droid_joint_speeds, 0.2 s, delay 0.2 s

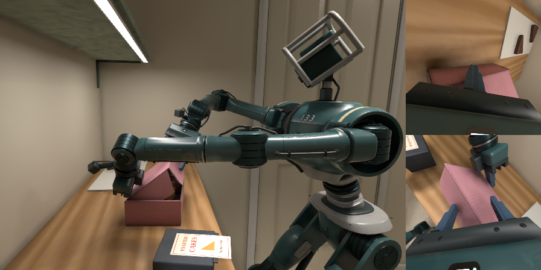R joints 108 29 -103 101 -97 48 10, 542 0 1008, 48 45 -76, 85 -45 27, 75. L joints 88 4 -94 21 -52 71 3, 672 31 918, 10 -60 -79, -17 -80 58, 0. Torso joints 332. Base. Camera 551 817 1224, -13 -98 -16, -99 13 2

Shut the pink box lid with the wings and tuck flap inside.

[-0.03, -0.04, -0.20, 0.05, -0.19, -0.18, 0.19, 0.32, 0.01, 0.02, 0.00, 0.05, 0.00, -0.01, 0.02, 1.00, -0.006, 0.000, 0.000, 0.00]
